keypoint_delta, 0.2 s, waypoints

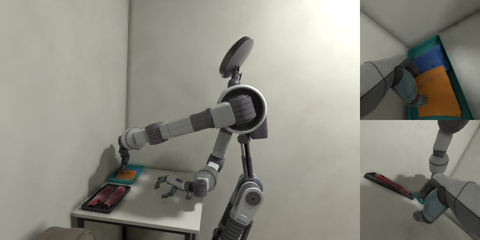R -78 641 1394, -65 70 31, -62 -72 31, 44, tips 21 26 154, 30 90 155, 6 90 155. L -382 654 1742, -9 97 -22, 19 -20 -96, 65, tips 21 -15 153, 30 -100 155, 6 -101 154. Base. Camera 704, 1 14 99, 100 -6 0

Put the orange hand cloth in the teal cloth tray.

R500500500503502498498496501t500500500i500500500m500500500 L510502497498499497503501507t499501500i500500500m500500500 B500500500
